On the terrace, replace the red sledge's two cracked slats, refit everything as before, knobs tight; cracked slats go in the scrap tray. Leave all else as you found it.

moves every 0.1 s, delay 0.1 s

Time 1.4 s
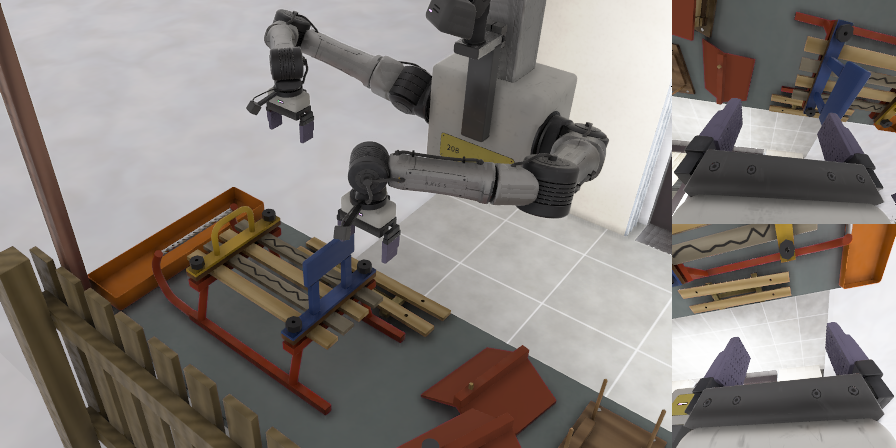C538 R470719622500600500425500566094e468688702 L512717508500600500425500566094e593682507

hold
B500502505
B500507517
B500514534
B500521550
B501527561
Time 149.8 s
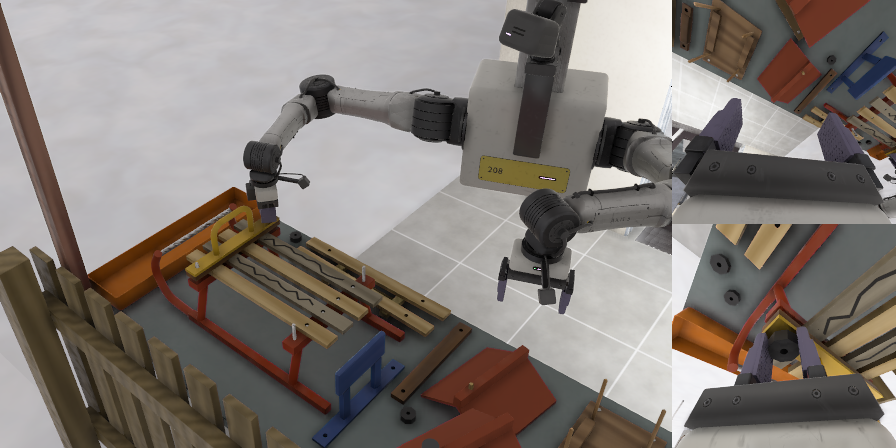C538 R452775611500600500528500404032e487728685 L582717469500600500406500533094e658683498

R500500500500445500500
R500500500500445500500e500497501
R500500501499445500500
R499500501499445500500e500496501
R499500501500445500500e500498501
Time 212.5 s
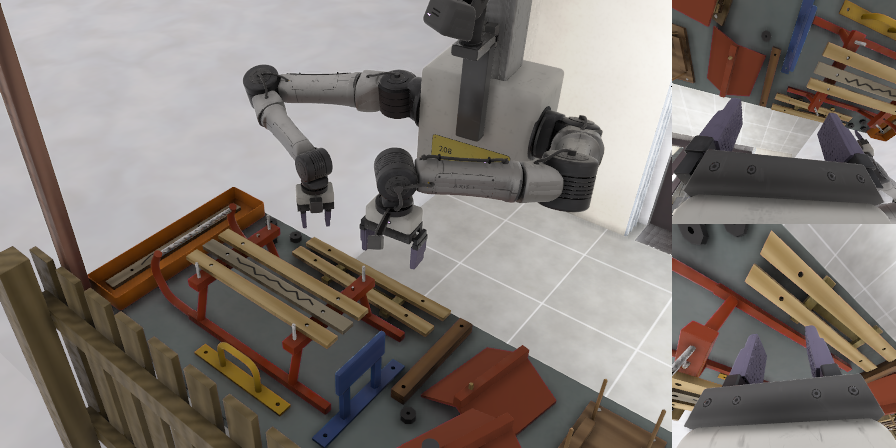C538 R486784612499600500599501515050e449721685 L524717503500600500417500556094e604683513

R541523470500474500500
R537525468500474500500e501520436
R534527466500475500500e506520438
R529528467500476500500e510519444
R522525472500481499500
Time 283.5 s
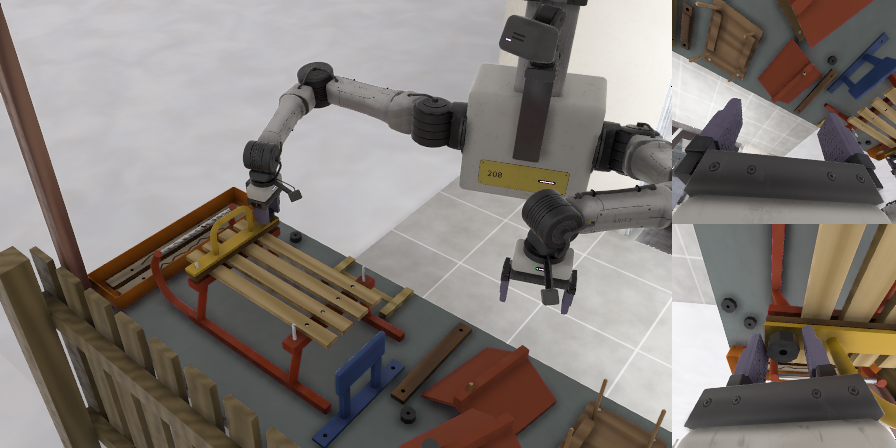C538 R452775611500600499466500406044e486719685 L583717469500600500405500532094e658684499

R500500500500441501500
R500500500500442500500e500499500
R500500500500441500500
R500500500500441500500e500500500
R500500500500441500500
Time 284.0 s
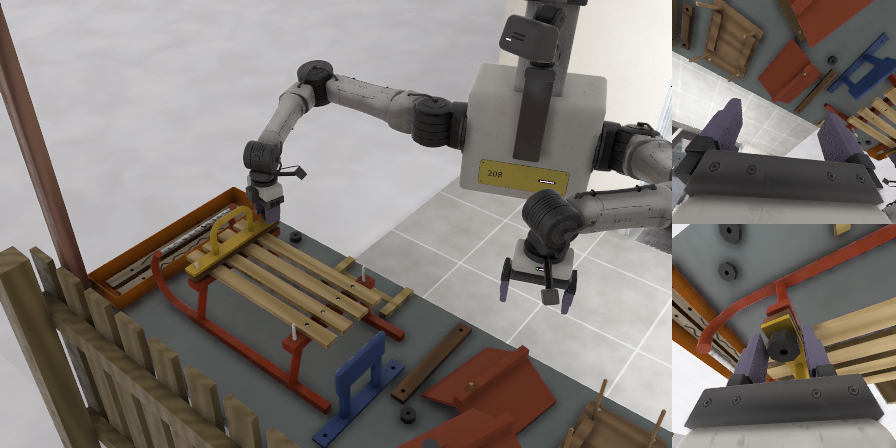C538 R452775611500600500567500425044e486717685 L583717468500600500405500532094e658684499

R500500500500441500500e500502499
R500500500500441500500
R500500500500441500500
R500500500500441500500e500499500
R500500500500441500500
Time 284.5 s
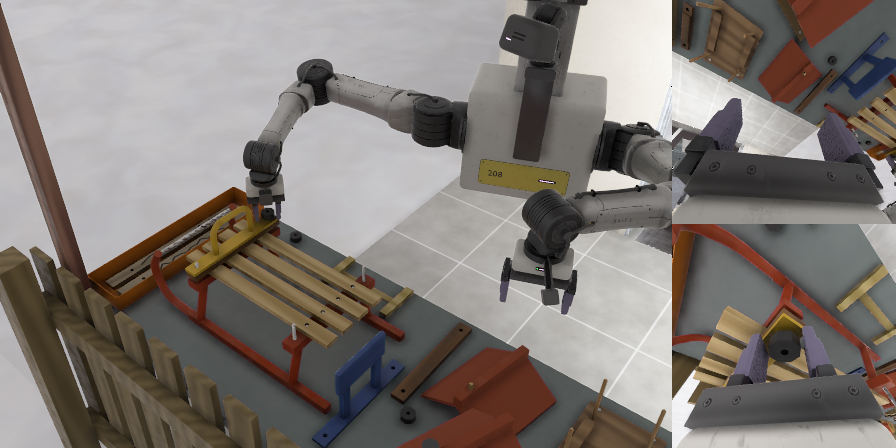C538 R452775611500600500597500522044e486716685 L583717468500600500405500532094e658684499

R500500500500441500500e501499502
R500500500500441500500
R500500500499441500500e501499500
R500500500500444500500
R500500501500464500500
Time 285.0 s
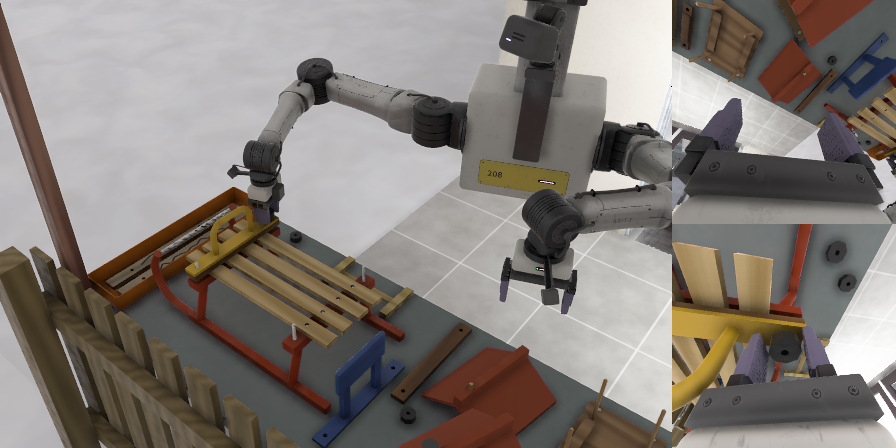C538 R452775611500600499528501596044e486716685 L583717468500600500405500532094e658684499

R500500500
R500500500500498500500
hold
R500500500500500500479
hold
hold
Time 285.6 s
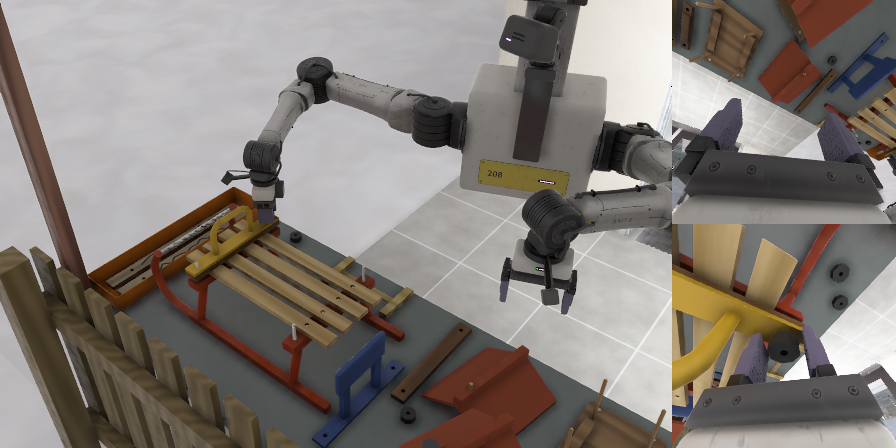C538 R452775611500600500506500600044e486715684 L583717468500600500405500532094e658684499

hold
hold
hold
R500500500500504500500e500503501
R500500500500524500500e502504500
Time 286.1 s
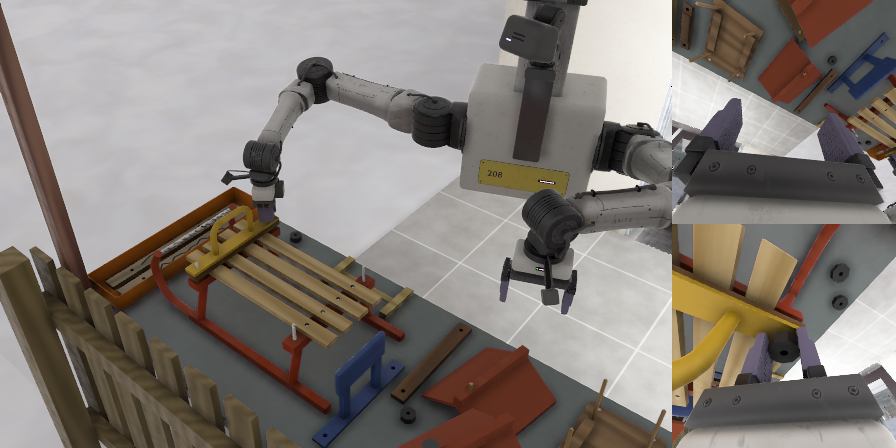C538 R452775611500600500507500600032e486715685 L583717468500600500405500532094e658684499

R500500500500546500500
R500500500500557500500e501502499
R500500500500558500500
R500500500500559500500e500504499
R500500499500559500500
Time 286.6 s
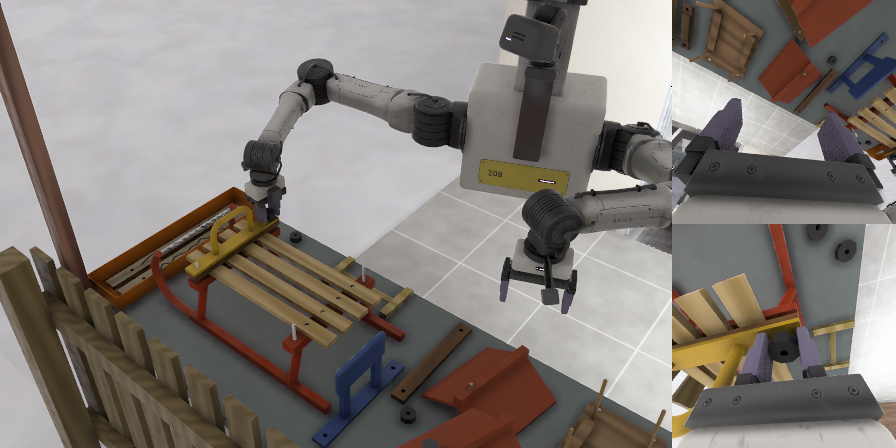C538 R452775611500600500580500560032e486716685 L584717469500600500405500532094e658684499

R500500499500559500500
R500500499500559500500e500501500
R500500499500559500500
R500500499500559499500e500503500
R499500499500559499500
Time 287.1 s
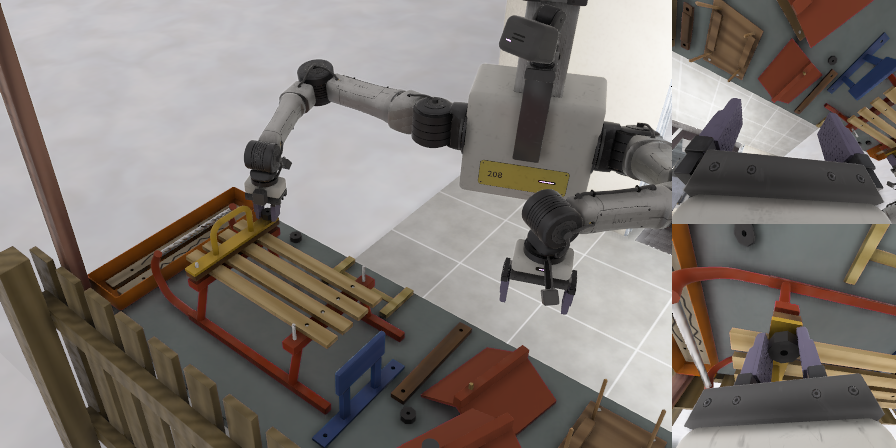C538 R452775611500600500591500459032e486717685 L584717469500600500405500532094e658684499

R499500499500559500500e501504501
R499500499499559500500
R499500499499560499500e500502500
R499500500499559499500
R499500500499559500500e501503501
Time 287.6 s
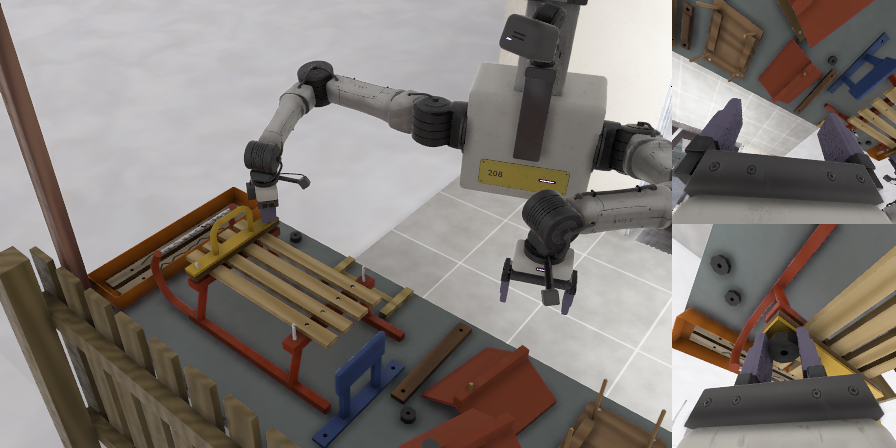C538 R452775611500600500507500400032e486718685 L584718468500600500405500532094e658684499

R499500500499559500500e501506500
R499500500499559500500
R499500500499559500500
R499500500499559500500e501504501
R499500500499559500500
